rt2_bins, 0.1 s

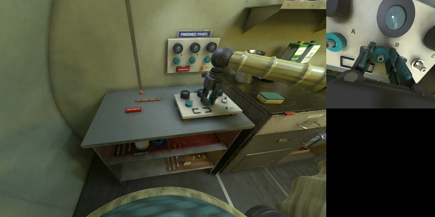R 604 -336 68, 0 0 -100, 0 -100 0, 38. Base. Head -8 40. Camera 135 -12 436, 76 -11 -64, -14 -99 0

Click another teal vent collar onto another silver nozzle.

0 127 128 128 128 127 128 131 128 128 128 128 128
